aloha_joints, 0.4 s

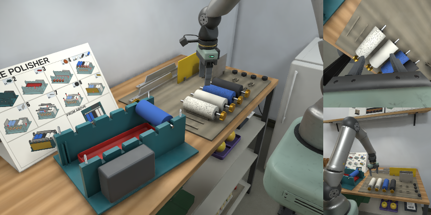R joints 30 27 18 114 -13 40 -50, 484 -117 971, 0 0 -100, 73 -69 0, 66. Torso joints 574. Base. Camera 35 725 1408, 53 -67 -52, -79 -61 0
[0.522, 0.476, 0.321, 1.997, -0.228, 0.701, -0.872, 0.60, 0.574, 0.000, 0.000, 0.000]

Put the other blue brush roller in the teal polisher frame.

[0.537, 0.484, 0.237, 1.978, -0.170, 0.698, -0.699, 0.60, 0.574, 0.000, 0.000, 0.000]
